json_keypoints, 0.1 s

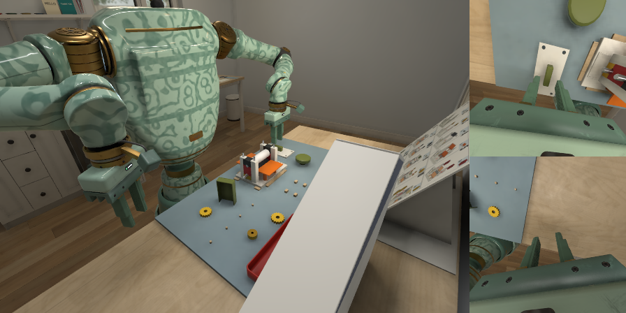R 366 -327 160, 0 0 -100, 50 -87 0, 31. L 302 282 65, 0 1 -100, -1 -100 -1, 31. Base. Camera 739 -423 450, -61 63 -49, 74 67 -7
{"right": {"points": [366.6, -327.3, 280.3, 353.6, -304.8, 160.4, 379.2, -349.2, 160.3]}, "left": {"points": [302.1, 280.8, 185.3, 301.7, 256.0, 65.2, 302.3, 307.3, 65.5]}, "base": [0.0, 0.0, 0.000]}

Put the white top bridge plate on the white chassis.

{"right": {"points": [366.8, -327.3, 280.2, 353.8, -304.9, 160.3, 379.4, -349.3, 160.1]}, "left": {"points": [302.4, 280.8, 183.5, 302.1, 256.0, 63.3, 302.6, 307.3, 63.6]}, "base": [0.1, 0.0, 0.000]}
